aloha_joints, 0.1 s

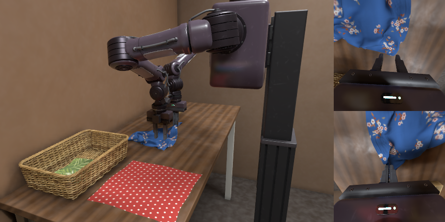R joints 86 45 -119 113 -62 -14 64, 373 -186 61, 0 0 -100, 100 0 0, 2. L joints 81 12 -110 98 -69 -12 85, 372 4 63, 0 0 -100, -100 0 0, 34. Torso joints 782. Base. Camera -73 930 489, 39 -88 -29, -92 -40 -3
[1.415, 0.216, -1.927, 1.708, -1.204, -0.206, 1.482, 0.31, 1.508, 0.793, -2.071, 1.969, -1.075, -0.245, 1.120, 0.02, 0.782, 0.000, 0.000, 0.000]

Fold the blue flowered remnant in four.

[1.387, 0.186, -1.961, 1.692, -1.169, -0.243, 1.452, 0.29, 1.508, 0.793, -2.071, 1.970, -1.076, -0.245, 1.121, 0.03, 0.782, 0.000, 0.000, 0.000]
